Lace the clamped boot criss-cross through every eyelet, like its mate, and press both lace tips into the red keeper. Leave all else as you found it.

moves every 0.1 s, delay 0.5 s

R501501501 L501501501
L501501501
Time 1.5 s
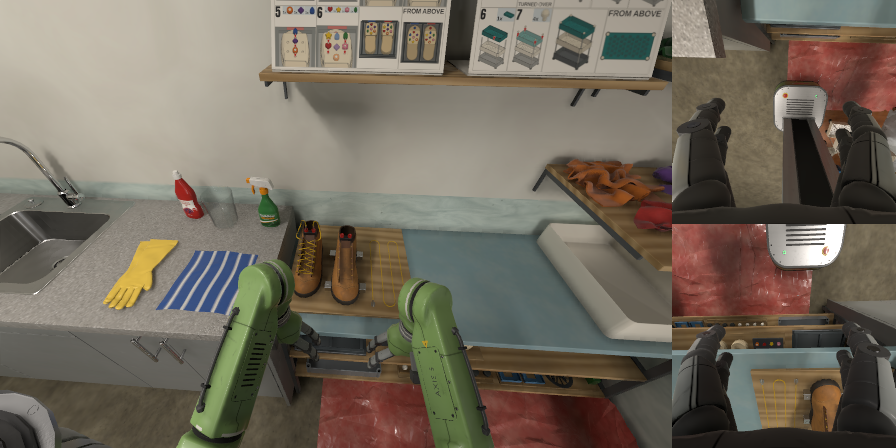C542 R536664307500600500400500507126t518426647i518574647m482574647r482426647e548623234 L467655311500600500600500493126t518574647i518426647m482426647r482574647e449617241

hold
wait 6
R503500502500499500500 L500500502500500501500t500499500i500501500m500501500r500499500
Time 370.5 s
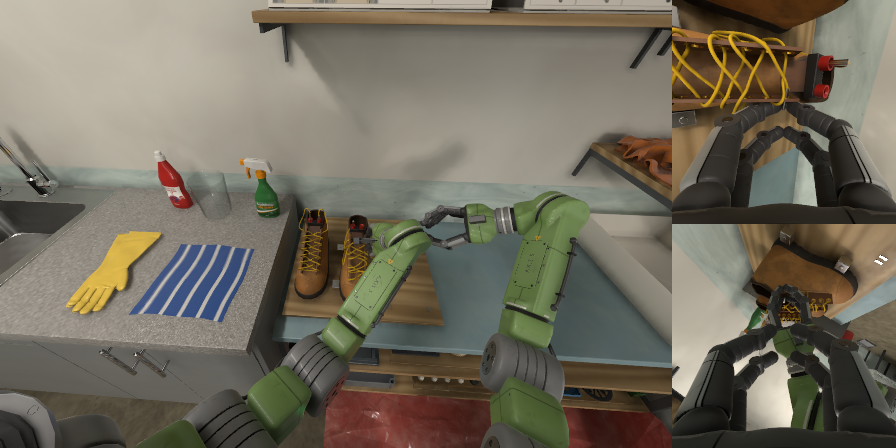C542 R556612365421550535498556417014t518485646i518515647m482515647r482485646e575619284 L526640384487570570501429571004t518510647i518489646m482494649r482506648e488623285

L505497497500509490500
L505496497500510489500
L505496497500509490500
L505496497500506492500
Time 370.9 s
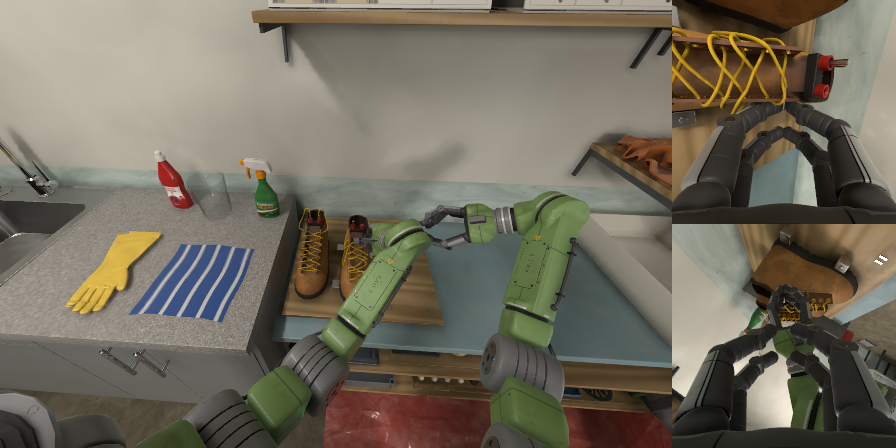C542 R556612365421550535498556417014t518485646i518515647m482515647r482485646e575619284 L526640384489570570501429571001t518508647i518491647m482494647r482505647e487623285

L504497497500504493500
L504496496499503493500
L502492495497503491500
L500488493495503488500
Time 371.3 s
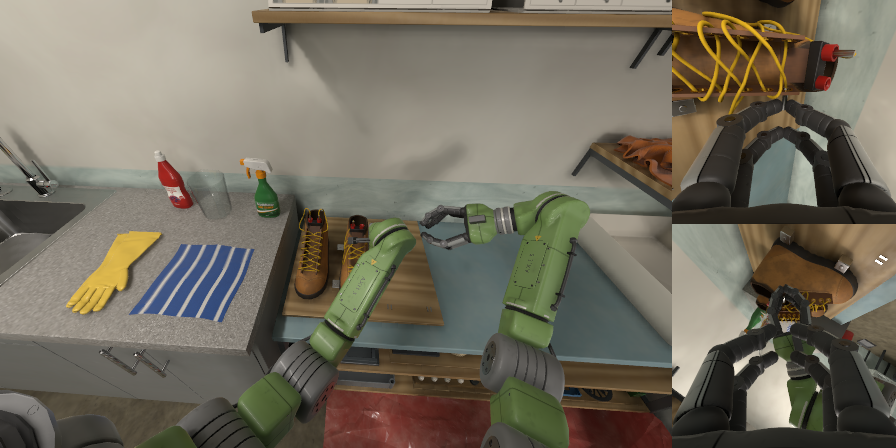C542 R556612365421550535498556417014t518485646i518515647m482515647r482485646e575619284 L529638383509571570500430571001t518508647i518491647m482494647r482505647e482627284

L498486492494503485500
L498486492493504483500
L498486492493504483500
L497487492493504483500
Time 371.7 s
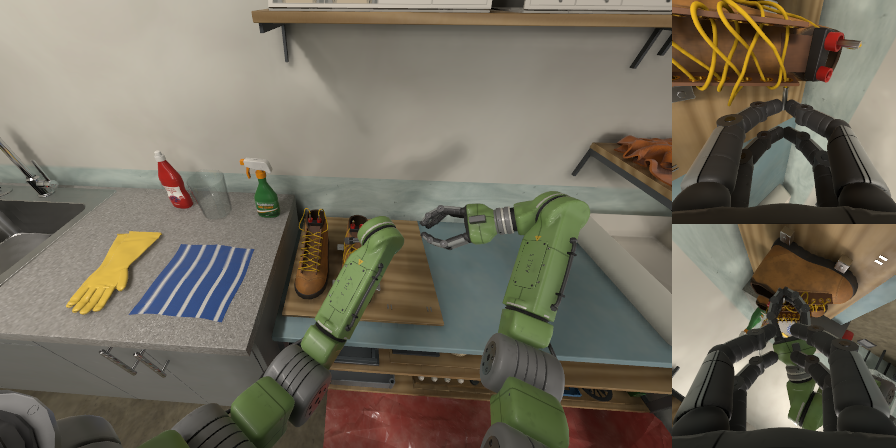C542 R556612365421550535498556417014t518485646i518515647m482515647r482485646e575619284 L530636381521570568495431572001t518508647i518491647m482494647r482505647e479628283

R500499499497499503500 L496487492493504483500
R497498498493499509500 L496489493492504482500
R495497498491499513500 L495490493492504482500
R494497498490499515500 L494492494493504483500
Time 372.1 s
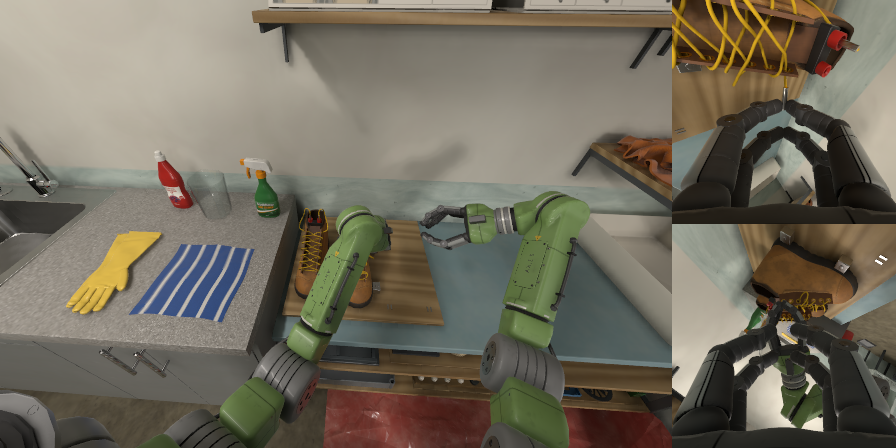C542 R556612365421550535498556417014t518485646i518515647m482515647r482485646e575619284 L530630378540569560484441579001t518508647i518491647m482494647r482505647e474628284

R494496497490499515500 L493492494493504483500
R494496497490499515500 L493494493493504483500
R494496497490499515500 L493494493493504483500
R494497497489499515500 L493495494493504482500
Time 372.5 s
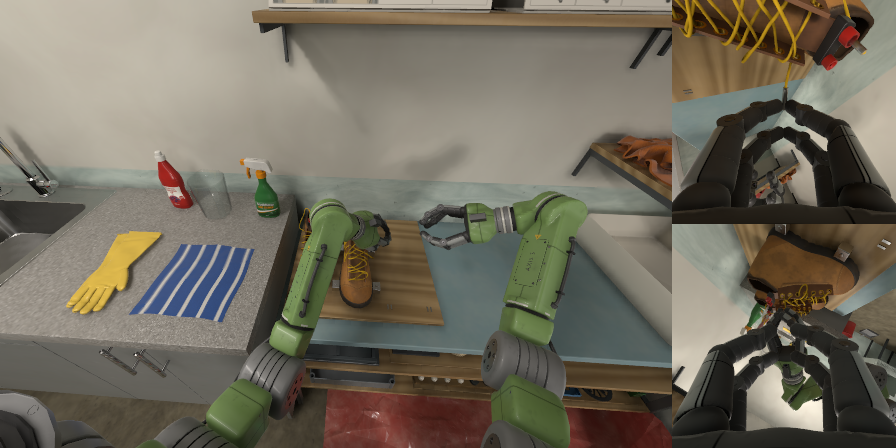C542 R555611364415544530493548413014t518485646i518515647m482515647r482485646e575617285 L528625375561562550475456586001t518508647i518491647m482494647r482505647e467629285

R494497498489499515500 L493494494493504482500
R494497498490499515500 L493494494493503483500
R494496497490499515500 L493495494493503483500
R494497497489499516500 L493495493493504483500
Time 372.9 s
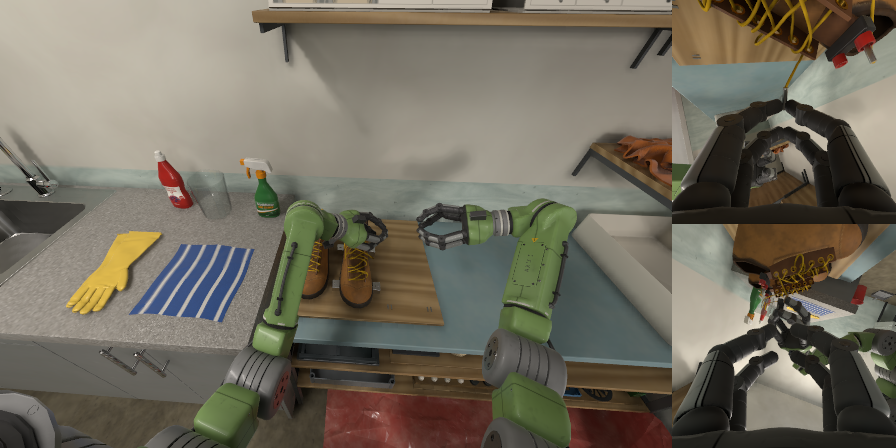C542 R551608364407528524486532406014t518485646i518515647m482515647r482485646e576617285 L525621372577550540470472591001t518508647i518491647m482494647r482505647e461631284

R494497497489499516500 L494494493493504482500
R494497497490499515500 L494494494493504482500
R493497497490499515500 L494495494493504483500
R491498497490499515500 L494495493493504483500
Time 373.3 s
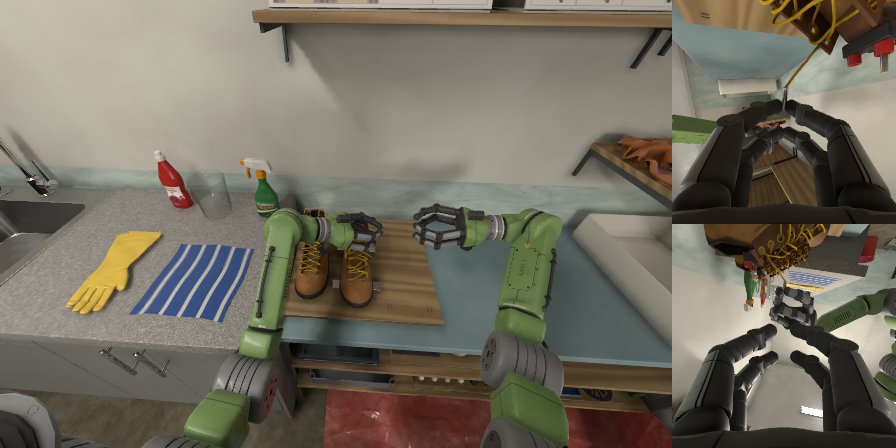C542 R548606363402510519482513403014t518485646i518515647m482515647r482485646e575619285 L522618370589532532470490595001t518508647i518491647m482494647r482505647e456634282

R489500496490499515500 L494495493493504483500
R487501496490499515500 L494495493493504482500
R484504496490499515500 L494495493493503482500
R482506495491499514500 L494495493493503483500
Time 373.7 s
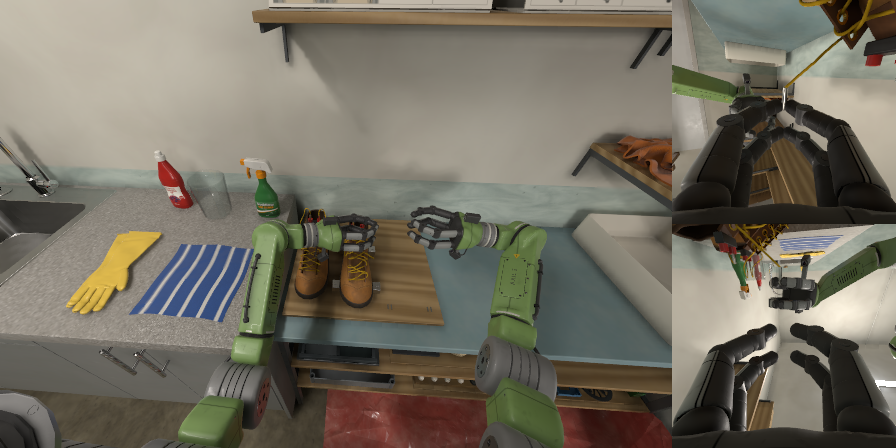C542 R544604362402488518483491402014t518485646i518515647m482515647r482485646e573622283 L519614367597508523476510597001t518508647i518491647m482494647r482505647e453636281

R481507495492499512500 L494494493494504483500
R480508496493499510500 L495494493494504482500
R481509496494499509500 L495495493493504482500
R482509496494500509500 L495495493493504483500
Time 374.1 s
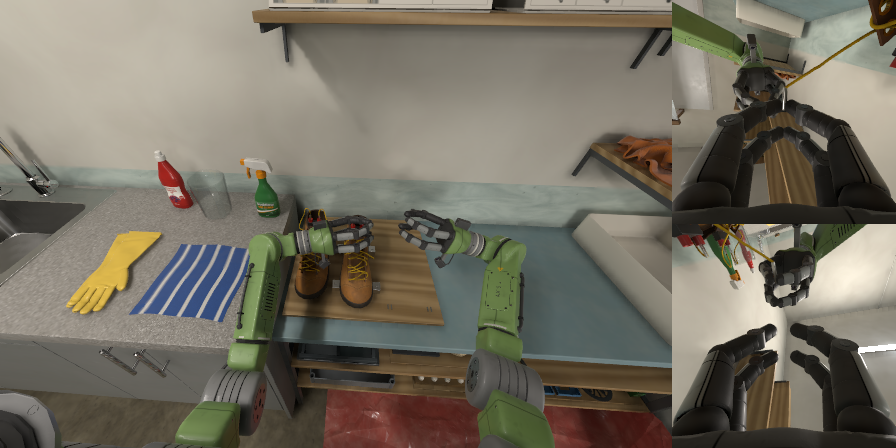C542 R539604361406472519488476404014t518485646i518515647m482515647r482485646e567627279 L516612365597488519484524596001t518508647i518491647m482494647r482505647e451638278

R487506497495500507500 L497496494495503487500
R494503497 L499498496498501493500
R500501498500500501500
hold
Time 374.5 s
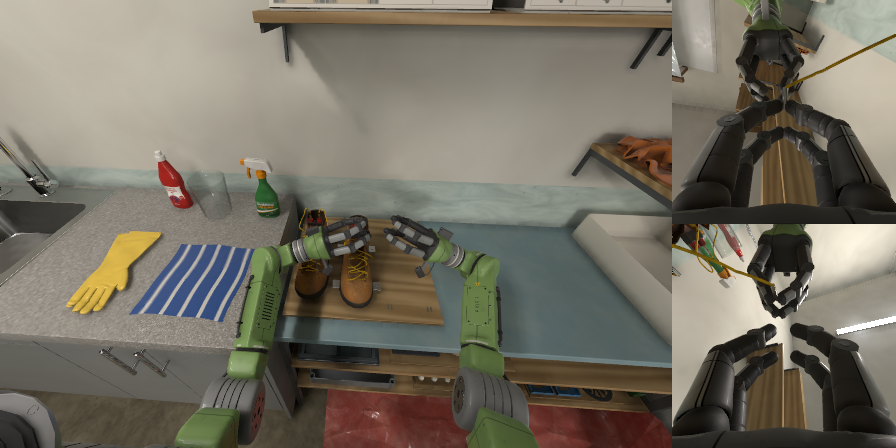C542 R530606360411460521494464407014t518485646i518515647m482515647r482485646e561633274 L513608362592465517497536593001t518508647i518491647m482494647r482505647e451641275

hold
hold
R501500499
hold
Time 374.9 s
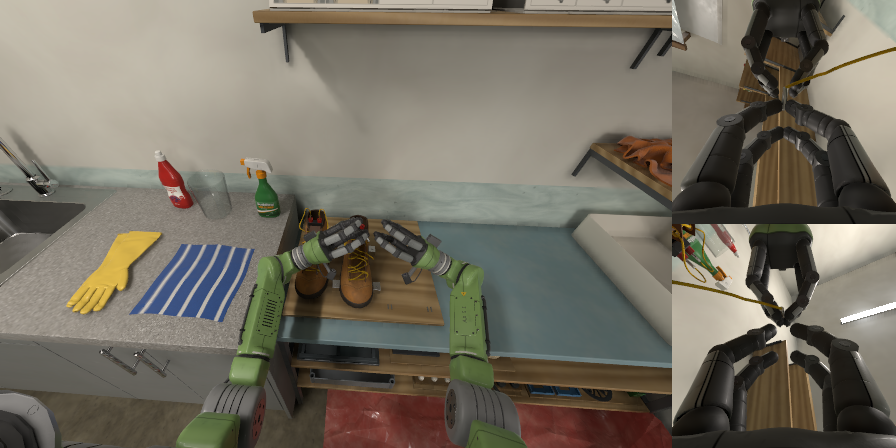C542 R526608359413456523496459409014t518485646i518515647m482515647r482485646e559635271 L512607361588455516504541591001t518508647i518491647m482494647r482505647e451642274

hold
R496503498
R491505498
R488506498
R489506497
R494505498
R499502499
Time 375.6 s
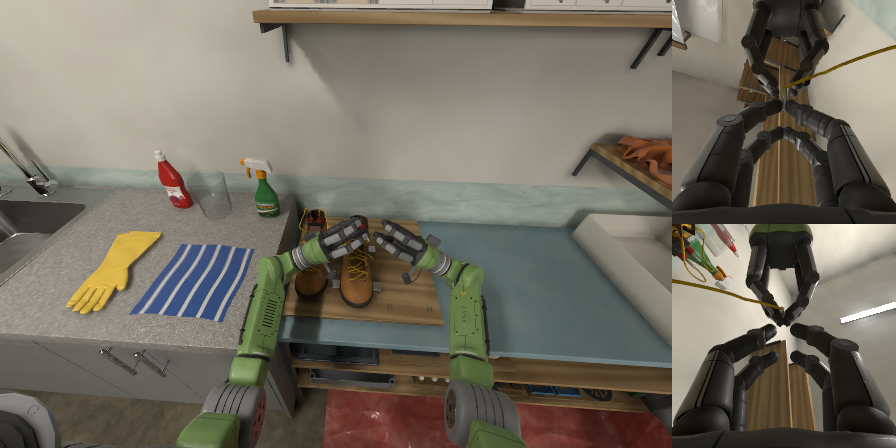C542 R525608359413456523496460409014t518485646i518515647m482515647r482485646e558635271 L512607361588455516504540591001t518508647i518491647m482494647r482505647e451642274

hold
hold
hold
hold
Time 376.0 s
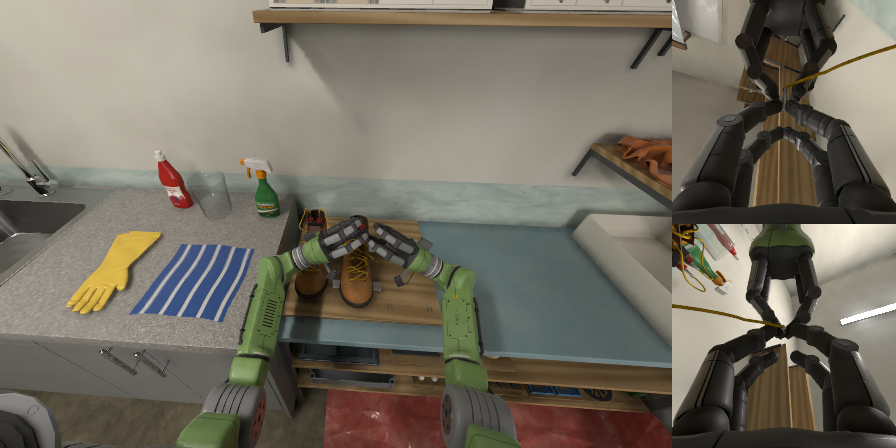C542 R521611359414456523496460409014t518485646i518515647m482515647r482485646e557636270 L512607361588455516504540591001t518508647i518491647m482494647r482505647e452642274

Rt500504500i500495500m500494500r500505500
hold
Rt500504500i500495500m500494500
Rt500504500i500495500m500494500r500505500
Rt500504500i500495500m500494500r500505500
Rt500504500i500499499m500494499r500505500
Rt500499500i500500499m500494499r500505500
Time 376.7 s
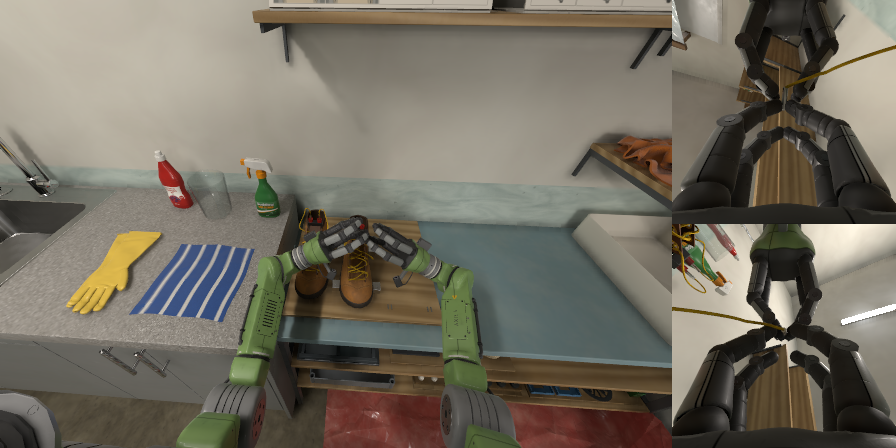C542 R521611359413456523496460409010t518487646i518513647m482513647r482487647e557636270 L512607361588455516504540591001t518508647i518491647m482494647r482505647e451642274

Rm500494499r500506499
Rr500507499
Rt500502499i500497499m500495498r500505498
Rt500506498i500492497m500490495r500509495
